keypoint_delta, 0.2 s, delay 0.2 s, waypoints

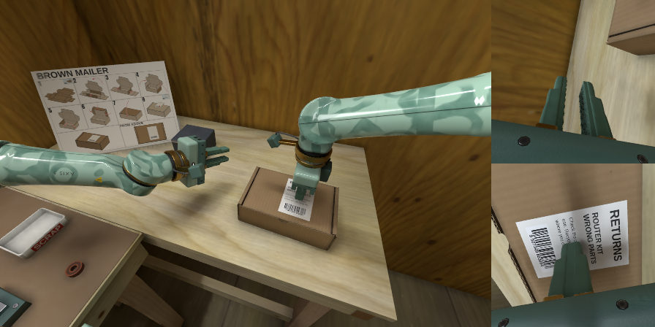R 135 387 308, 1 100 2, 35 -2 94, 0. L -60 340 407, 71 30 64, -12 94 -32, 16. Base. Head 16 42. Camera 479, 0 68 74, 100 0 0

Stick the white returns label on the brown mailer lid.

R493498476497500495500500503 L501500498499499502499499502 B500500500
